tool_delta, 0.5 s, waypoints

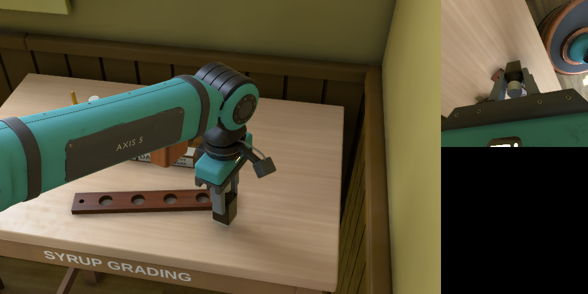R -1 688 624, 0 100 0, -51 1 -86, 34. Camera 761, -1 67 74, 100 1 0

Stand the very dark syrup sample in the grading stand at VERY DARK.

R370396383500500471492
